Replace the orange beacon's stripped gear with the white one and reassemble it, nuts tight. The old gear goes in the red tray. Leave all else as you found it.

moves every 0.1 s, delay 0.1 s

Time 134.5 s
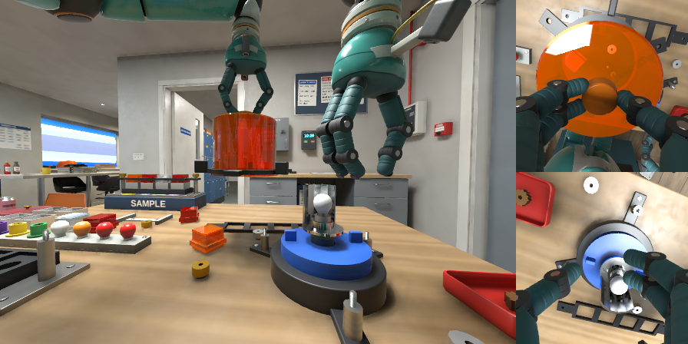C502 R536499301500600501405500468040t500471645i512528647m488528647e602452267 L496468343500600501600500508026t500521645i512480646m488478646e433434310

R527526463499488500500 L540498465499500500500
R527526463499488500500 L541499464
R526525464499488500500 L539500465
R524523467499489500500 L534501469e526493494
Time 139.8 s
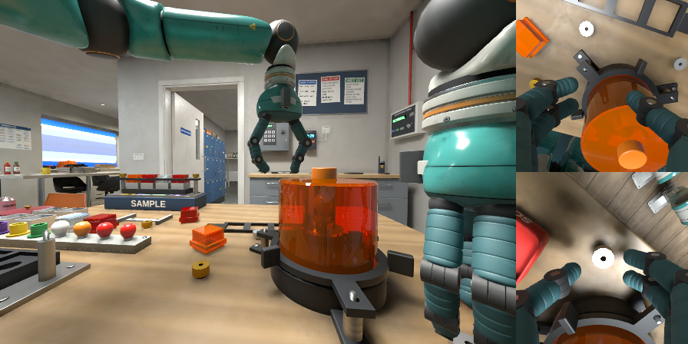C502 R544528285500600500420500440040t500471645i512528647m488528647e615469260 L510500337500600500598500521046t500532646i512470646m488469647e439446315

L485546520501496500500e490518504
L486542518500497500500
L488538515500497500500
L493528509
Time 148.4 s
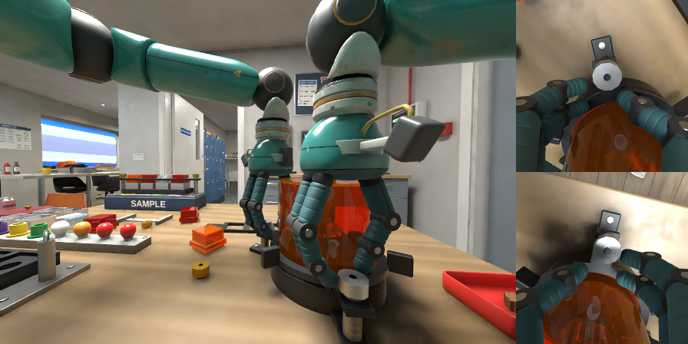C502 R521524294500600499401500483027t500478646i512523647m488520646e595466275 L508524328500600500577500564026t500523645i512479646m488480646e434453317

R496500473i500498500m500501500 L488500525
R504500468 L480500529t500501500i500507499
R505501467t500506498i500501500 L479501526i500510498
R514500483t500506499 L477501512m500508499e480497496
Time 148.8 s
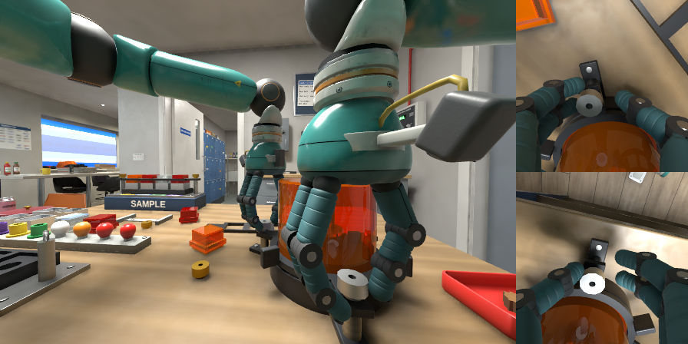C502 R520524283500600500401500483028t500475646i512520647m488521646e594465275 L504524337499600500577501564031t500522645i512477647m488471648e434455318

R522500499t500502500 L479501493i500501500m500509498
R516500515 L495500480m500503499
R503501526t500499500 L511500475m500501500
R496500534 L519500474
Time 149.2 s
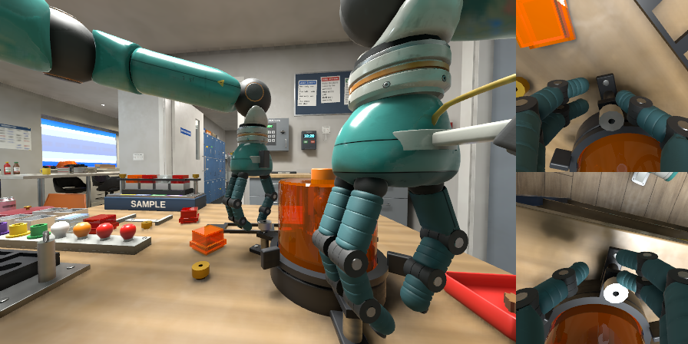C502 R526524284500600499402500482027t500479646i512521646m488525647e601465272 L499524334500600500577500564026t500522645i512480646m488480646e427454316

R495501535m500492499 L522501475
R487500521i500497500m500491499 L522501490t500492499m500499500
R479501504i500491499m500497500 L520500509t500494499
R485500486i500494499m500499500 L505500521t500498500
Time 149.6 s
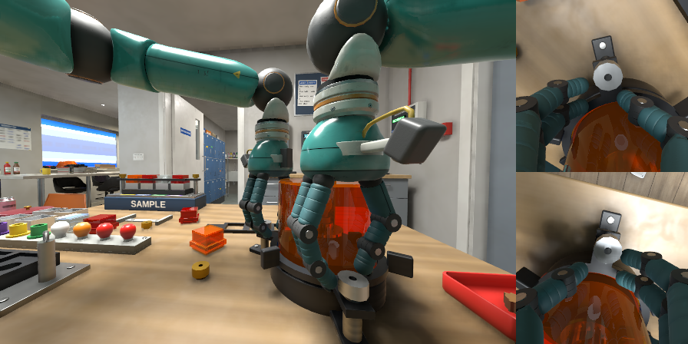C502 R521524294500600499401500483027t500478645i512524647m488520647e595466275 L508524328500600500577500564026t500522646i512479647m488479646e434454317

R497500474i500498499m500501500 L489500525
R504500468e509495495 L480500529t500501500
R505501467t500506499i500501500 L479500525i500510498m500501500e485499498
R514500482t500506499 L477500512i500505499m500509499
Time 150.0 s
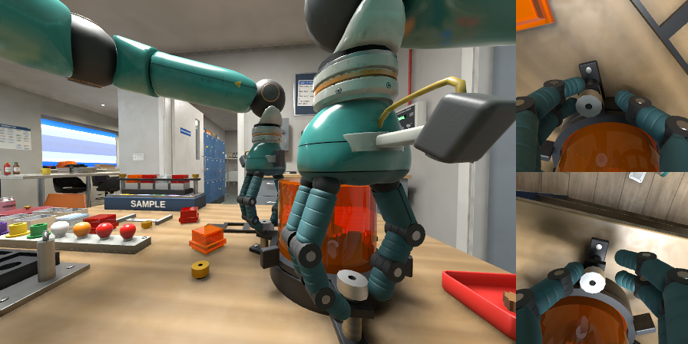C502 R520524284500600500401500483028t500475646i512520646m488520647e594465275 L503524337499600500577501564031t500522646i512477647m488471648e434455318

R522500499t500502500 L480500493i500501500m500509499
R516500515 L495500480m500503499
R503500526500501500500t500499500 L510500475i500499500
R496500534501508500500 L519500474500502500500m500499500
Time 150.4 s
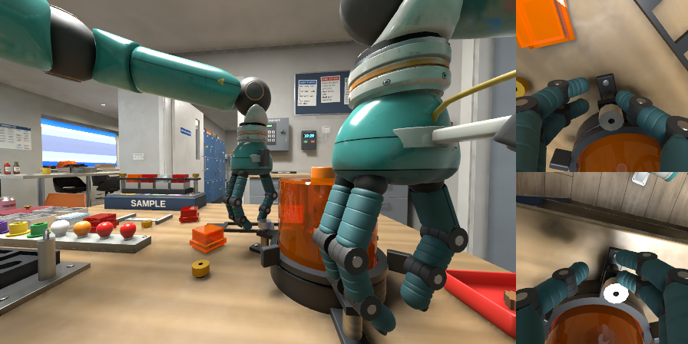C502 R526524284500600499402500483027t500478646i512521646m488525647e601465272 L499524334500600501577500564026t500522646i512480647m488480646e427453316

R496501534501515499500 L520502476499505500500
R495500512501518499500m500492498 L511502494499507501500t500492498
R493501488501517500500i500492499m500497500 L502500516500506500500t500494499
R494500485501511500500i500492499m500499500 L498500517t500498500
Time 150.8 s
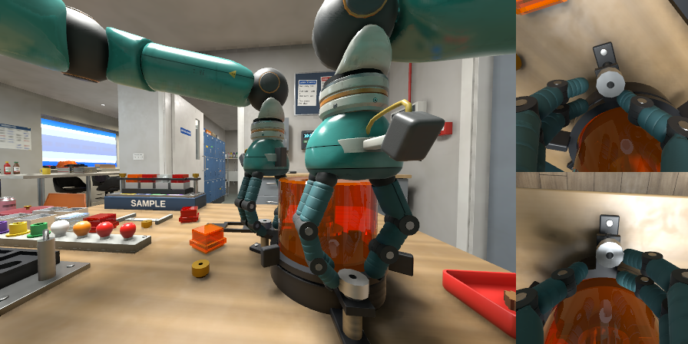C502 R523523292500600499400500503028t500478646i512525647m488521646e596465274 L505524329500600501581500559026t500522645i512479647m488479646e432453317

Ri500495499m500501500 Lt500500501
Ri500499500 L500500501500501500500t500501500
Ri500501500
hold
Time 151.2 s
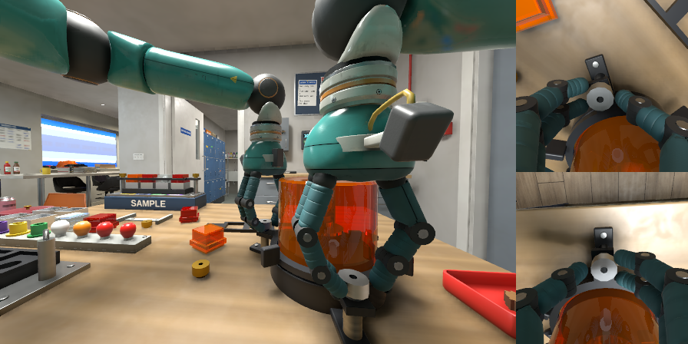C502 R523523289500600500400500509026t500478646i512520646m488521646e596465274 L504524332500600500582500557026t500522646i512479647m488479647e432454317

R501500498500499500500 L498500501500499500500
R507501484500493500500 L486500509500497500500
R512501475499486500500 L476500514500495500500
R509501491499483500500 L487499502500494500500
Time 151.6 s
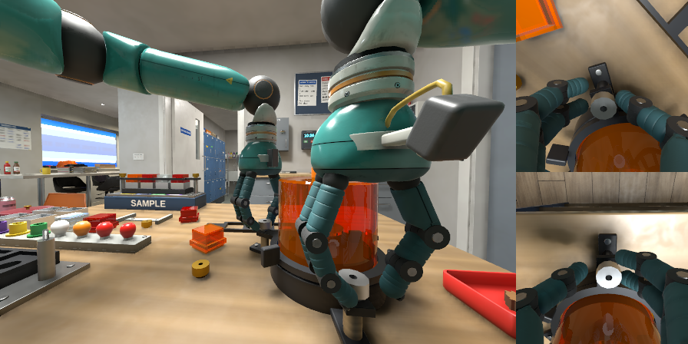C502 R524523285500600500400500502029t500478646i512521647m488526647e598465273 L500524334500600500581500559026t500522645i512479647m488479647e430454317

R504500517499484500500m500493499 L507499483500495500500e504493499
R499500532500490499500m500493499 L519500475e514493501
R496500533500496499500m500490498 L522501475
R487500520m500490498 L522502489499500501500t500493499
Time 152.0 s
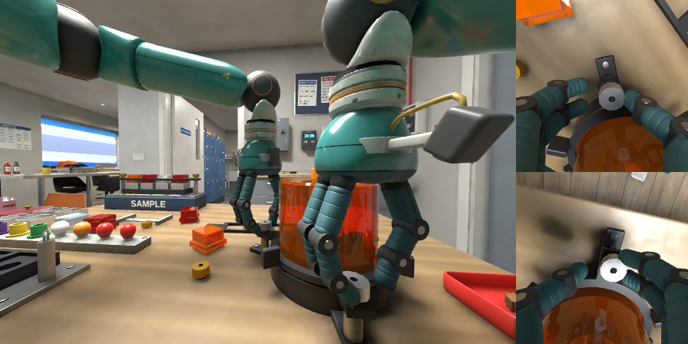C502 R524524291500600499401500483030t500478646i512527648m488523647e598466273 L503524329500600501577499564031t500528647i512479647m488479647e430452316

R480501504i500492499m500498500 L521500509t500495499
R486501487i500495499m500502500e490496505 L506500521t500499500
R497500474i500498500 L489500525
R504500468t500501500i500500499m500502500 L479500529i500508499
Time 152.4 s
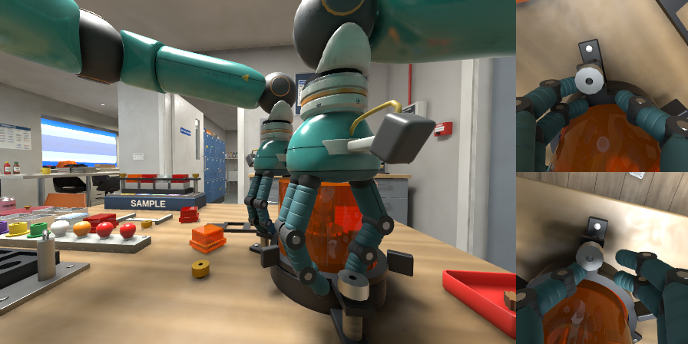C502 R519524292500600499401500483026t500477646i512521647m488519646e592466276 L509524330499600499577501564029t500522645i512472648m488479647e437453318

R505500468t500506499i500501500 L479501525i500511498
R514500483t500506499 L476501513i500505499m500509498
R522500499t500502499 L479501493i500501500m500509498
R515500514 L495500479i500499500m500503499
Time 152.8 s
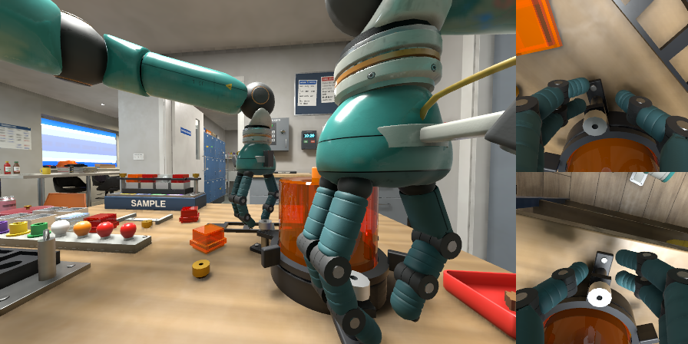C502 R524524281500600500401500483025t500478646i512521647m488521646e597465273 L499524338500600500577500564026t500522646i512480646m488478647e430454317

R503500525t500499500 L511500475m500500501
R496500534 L519500475m500499500
R495501536m500493499 L522501475m500499500
R487500521m500492498 L523501489t500492498e523499503
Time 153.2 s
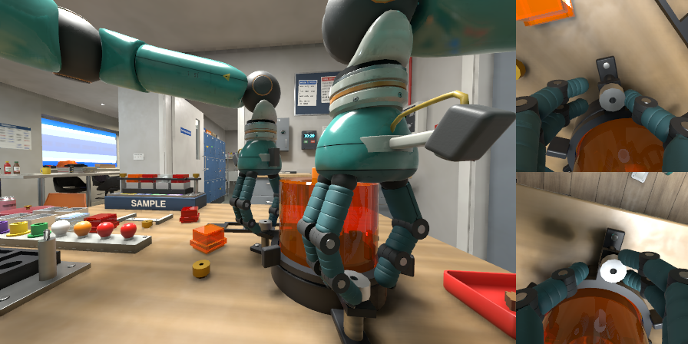C502 R525524289500600499402500482030t500478645i512523647m488527648e599466273 L502524330500600501576499564032t500529647i512479647m488479647e430453316

R480500503i500491498m500497499 L521500508e521498502
R485500486m500499500 L505500521t500499499e507501501
R497501474i500498500m500501501 L488501525
R504500468 L480501530t500501500
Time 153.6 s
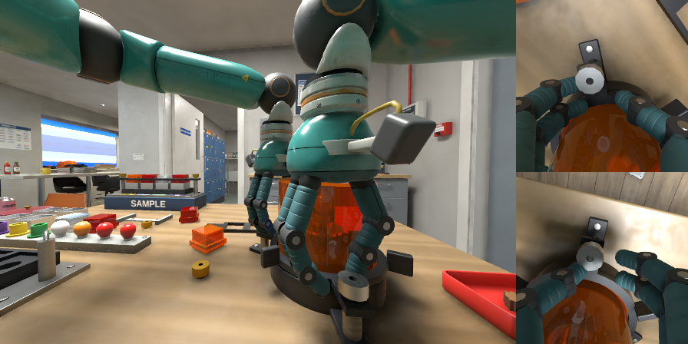C502 R519524291501600500401501483029t500474646i512520646m488520646e592466276 L508524332499600500577501564030t500521645i512471648m488479646e437453318

R505501467t500506499i500501500e510496494 L479500526i500511498
R514500482t500506499 L476500512i500505499m500509499
R522500499500501500500t500502500 L479500493i500501500m500510499
R516500515500508500500 L494501479500503500500m500503499
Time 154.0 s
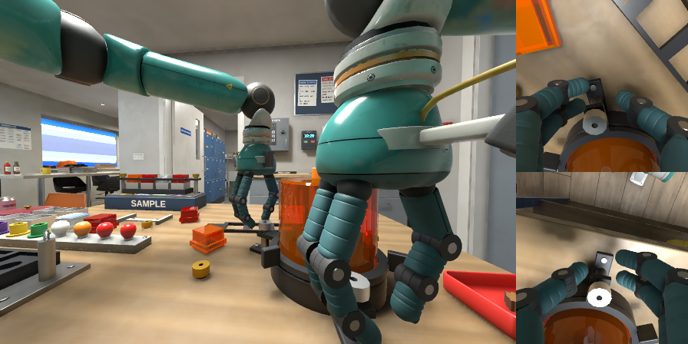C502 R524524281500600500401500483026t500478646i512521646m488521647e597465273 L499524338500600500577500564026t500522645i512480646m488478647e430454317

R502500524500514500500 L511500477500505500500m500501500
R492500523501517500500 L518500487500506500500m500499500
R490501515501517500500m500491498 L518501496499506500500t500497500
R492500505500511500500m500491498 L511500500t500495499
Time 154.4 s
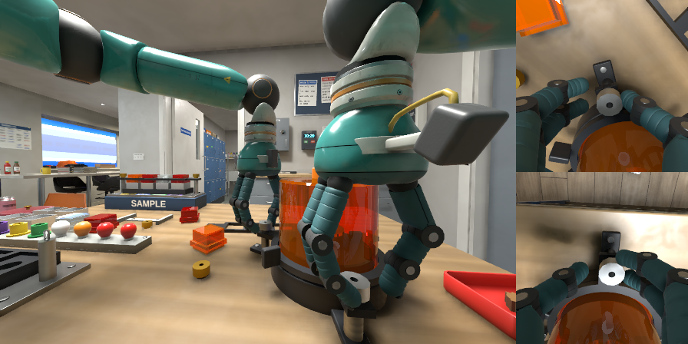C502 R525524288500600500400500499029t500478646i512521646m488528648e598465273 L502524332500600501580500560030t500526646i512480647m488480646e430454317

Rm500497499
R499500499500501500500 Lt500499500
Rm500501500
Lt500501500
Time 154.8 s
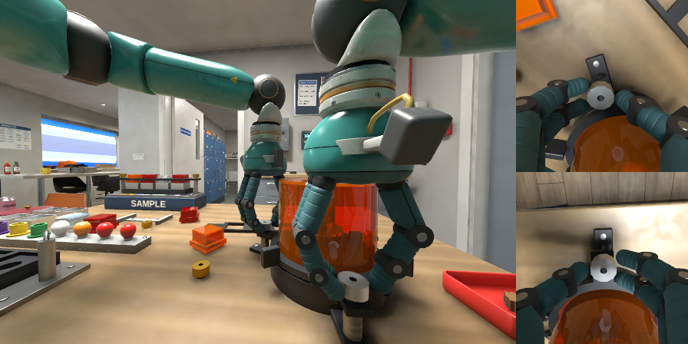C502 R522524289500600499400500509025t500478646i512521646m488520646e596465274 L504524332500600500582500557025t500522645i512480647m488479647e432454317

R501500498500499500500 L498500502
R507500485500493500500 L486500509500498500500
R512500475500486500500 L476500515500496500500
R510500491499483499500 L487500501500494500500
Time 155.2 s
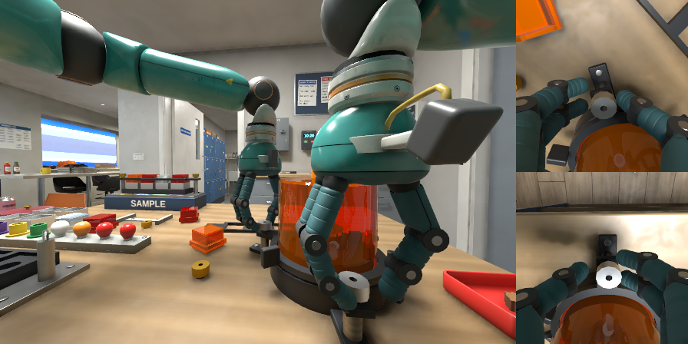C502 R523524287500600500400500505027t500478646i512521646m488524647e598465273 L502524333500600500581500558026t500522645i512480647m488479647e430454317

R504500516499483499500m500493499 L507500483500494500500
R499500532500489500500m500493499 L519501474e514493501
R496501534m500490498 L522501475e519495502
R487500521m500490498 L522501489t500492499
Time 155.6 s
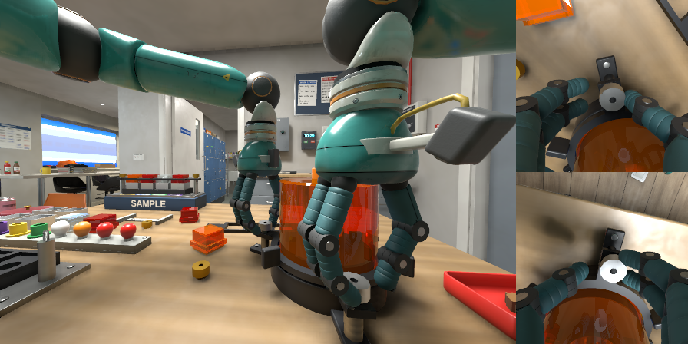C502 R525524291500600499402499483030t500478646i512527647m488523647e598466273 L503525329500600501577499564032t500528646i512480647m488479647e430453316

R480501504i500491499m500498500 L520501509
R485500486m500501500 L506500522t500498500
R497500474i500498500m500503500 L489500525
R504500468t500501499m500502500e509495495 L480500529t500501500
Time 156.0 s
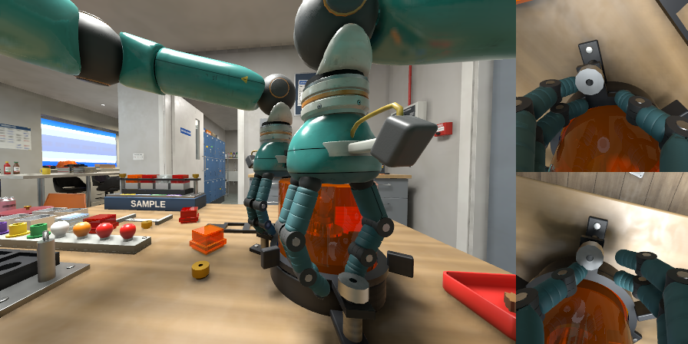C502 R519524292500600500401500483025t500477646i512521647m488519646e592467276 L509525330500600499577501564029t500521645i512472648m488479647e437454318

R505501467t500506498i500501500 L479500525i500511498
R514500482t500506498 L477500512i500505499m500509498
R522500499t500501500 L480500493i500501500m500509498
R516500515 L495500480i500499500m500503500
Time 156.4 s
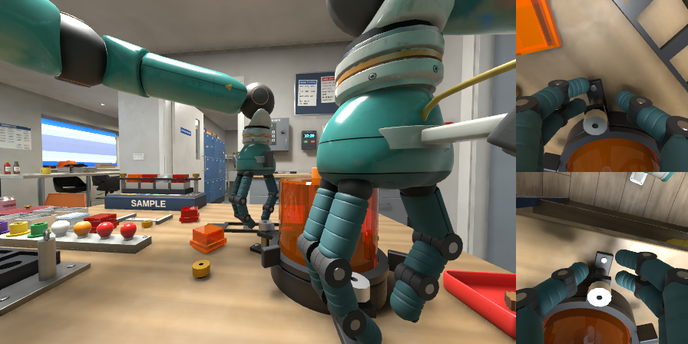C502 R524524281500600500401500483025t500479645i512521647m488521646e598465273 L499524338500600500577500564026t500522645i512480647m488478647e430455317

R503500526 L511500475
R496500534 L519500474m500499500e516495502
R494501536m500492499 L521502476e519495502
R487500520m500491498 L522502490t500492498
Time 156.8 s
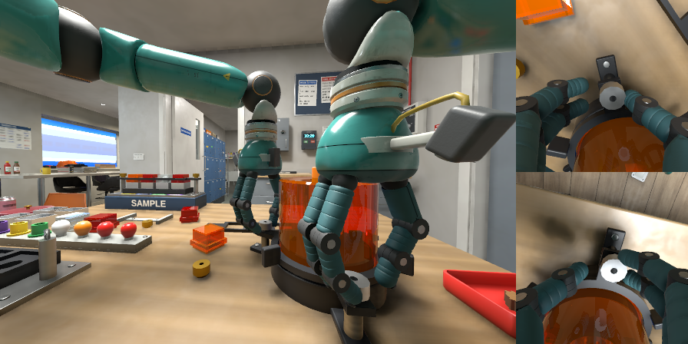C502 R525524291500600498402499482031t500478646i512527648m488525647e599466273 L503524329500600501577499564032t500528647i512479647m488480647e430453316

R480499505i500491498m500497499 L520499509
R485501486 L505501521t500499500
R496500474i500498500m500501500 L489500525
R503500468 L479500530
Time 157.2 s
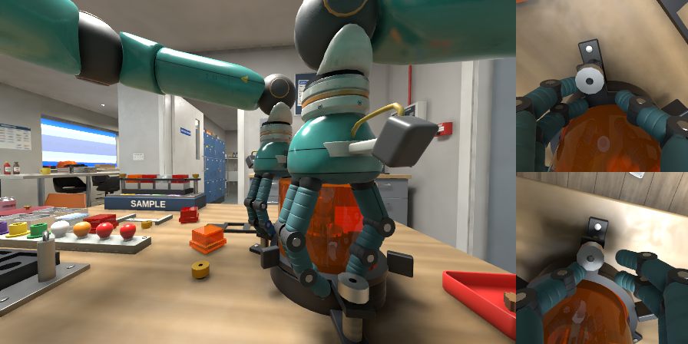C502 R519524291500600500401500483029t500474646i512521646m488520646e592466276 L508525332500600499577501564030t500522645i512470648m488479646e437454318

R505501466499499500500t500507498i500501500 L478500526501499500500i500511498
R514500483500492500500 L473500517502492501500i500510498m500506499
R520501501499485500500t500502500 L480501495500486500500i500503499m500510498
R509500517499482500500t500500501 L502500481500482500500i500499500m500503500
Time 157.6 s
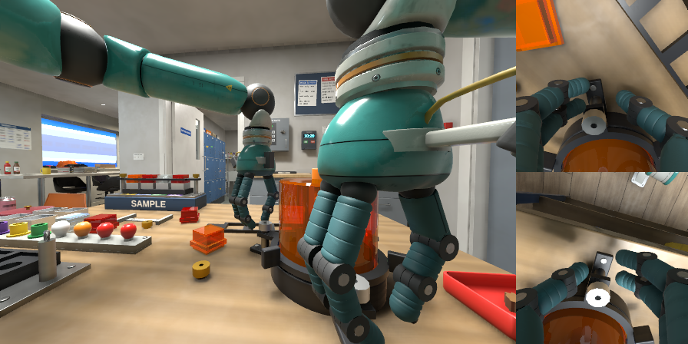C502 R524524281500600500403500475025t500479645i512521646m488521646e598466273 L499525338500600500572500570026t500522646i512481646m488478647e430455317

R493499527499481500500t500499500 L522499480501479500500
R489500521500478499500 L520500488500469500500e519495502
R495500509500478499500m500499500 L507501496500461500500m500499500e509494500
R499500501500485500500e499497500 L501500499500471500500e502495500
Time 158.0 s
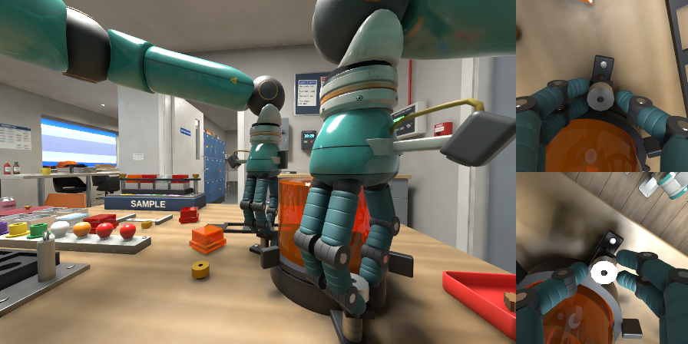C502 R523524289501600500415501448026t500478645i512521646m488521646e596467274 L504525332500600500539500592026t500522646i512480646m488479647e432453317

hold
R500499500
hold
hold
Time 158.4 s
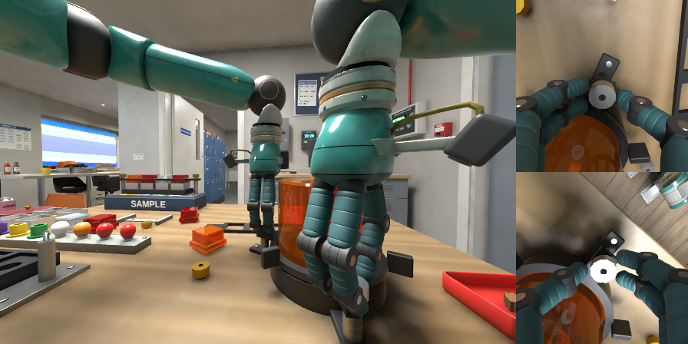C502 R522524289500600500420500440026t500478645i512521646m488521646e596467274 L504525332500600500523500597026t500522646i512480646m488479647e433452317

hold
R500501501t500504500i500496500m500496500 L499501501t500495500i500504500m500505500
R500502502500501500500 L499502502500501500500
Rt500504500i500496500m500495500 Lt500495500i500504500m500505500
Rt500504500i500499500m500495500 Lt500501500i500504500m500505500
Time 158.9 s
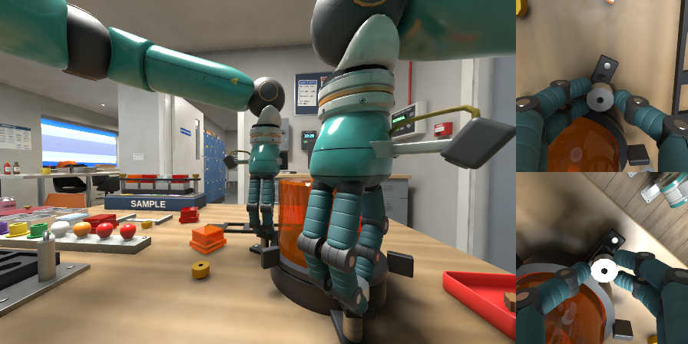C502 R522525289500600500419500441020t500481645i512519646m488518646e596467274 L504525332500600500524500597020t500519646i512482646m488482647e433452317

Rt500504500i500501500m500495500 Lt500495498i500503499m500503499
R500501500500501500500t500501500i500499500m500499500 L500501500500501500500t500484494i500510496m500510496
R501501500500507500500t500509496i500491497m500493497 L500501501500507500500t500475488i500517493m500517493
R501501500500514500500t500517492i500484495m500486494 L500500500500514500500t500473486i500520491m500519491
R501500500500518500500t500518492m500485494 L500500500500518500500i500521491m500520491
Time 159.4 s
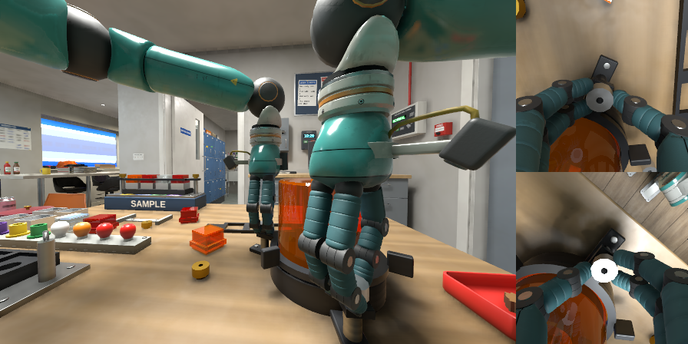C502 R522525289500600500417500444017t500483645i512518646m488516647e596467274 L504525332500600500528500596015t500516645i512484646m488485646e433453317

R500500500501519500500t500518491i500485494m500484493 L500500500500519500500m500519492
R500500500501519500500t500520490i500483493m500482492 L499500500500519500500m500517493
R500500500500519500500t500523488i500481492m500480491 L498499501500519500500i500523490
R501500500500519500500i500480492 L498499502500519500500m500513494
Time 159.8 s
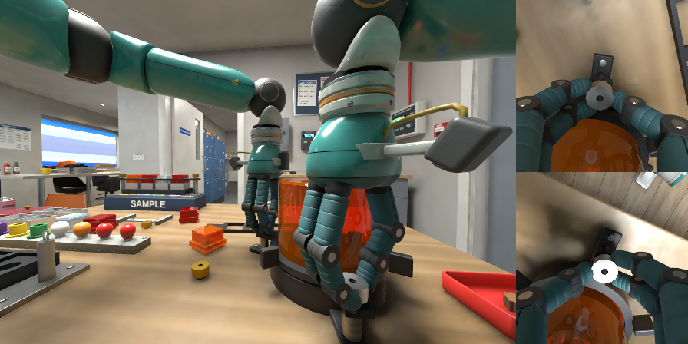C502 R522525289500600500405500468014t500485644i512517646m488515646e596467274 L505526332500600500552500585013t500515644i512483646m488489645e433454317

R501500500500518500500t500523488 L498500503501518500500
R500500500500514500500 L498500503501514500500
R500500501500510500500 L498499503500510500500
R500500501500507500500 L498499503500508500500
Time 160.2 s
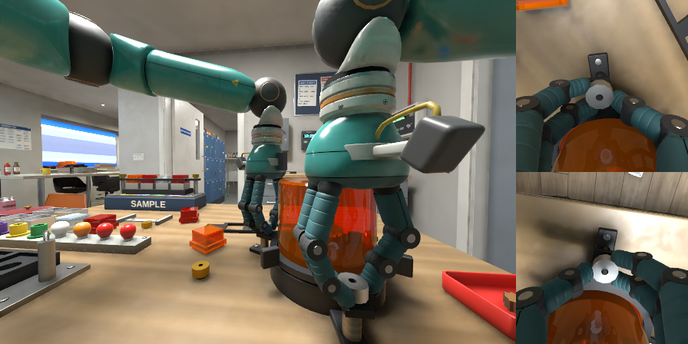C502 R523525289500600499400500492014t500485644i512516646m488515646e596467274 L505526332500600500571500570012t500515644i512482646m488490645e433455317

R500499501501507500500 L498500503501507500500t500476488i500526489m500511495
R500500500501507499500 L498500504501507500500
R500500501500507499500 L498500504501507500500
R500500501500507500500 L498500504500507500500
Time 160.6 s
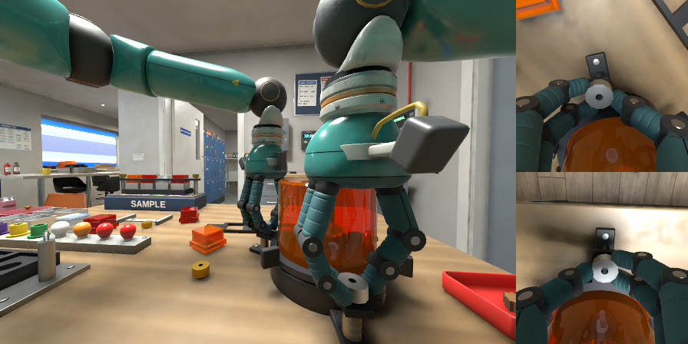C502 R523525289500600500400500501014t500485644i512517646m488515646e596467274 L505526332500600500577500564013t500515644i512481647m488490645e433455317

R500500500500508500500 L498500504500507500500
R500500500500507500500 L498500503501507500500
R500500499500507500500 L498500503501507499500
R500500498500507500500i500479491m500484493 L498500503501507499500i500528487
